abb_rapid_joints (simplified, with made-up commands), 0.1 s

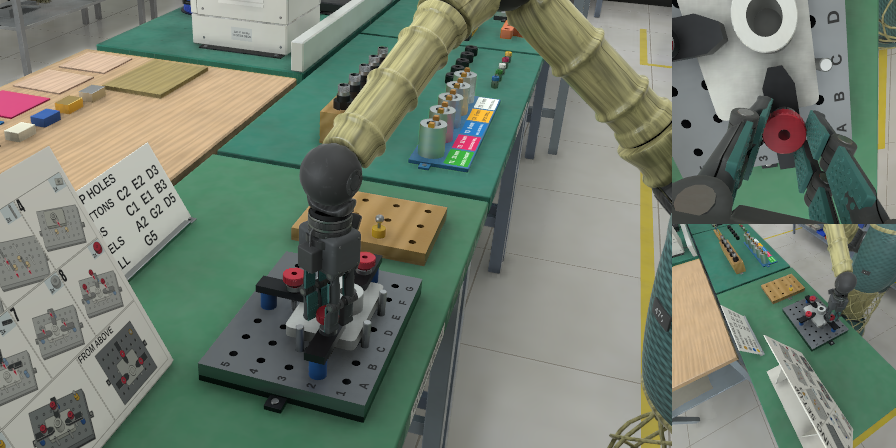R joints 135 11 43 96 -41 -61 10, 736 23 122, -1 -1 -100, -67 75 0, 34. Torso joints 583. Base. Camera 780 1008 815, -5 -88 -48, -100 4 3
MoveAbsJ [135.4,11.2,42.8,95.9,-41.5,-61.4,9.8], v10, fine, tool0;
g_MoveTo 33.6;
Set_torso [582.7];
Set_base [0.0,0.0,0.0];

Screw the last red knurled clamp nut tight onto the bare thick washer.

MoveAbsJ [136.3,10.1,41.2,95.9,-39.5,-60.2,18.5], v80, fine, tool0;
g_MoveTo 28.2;
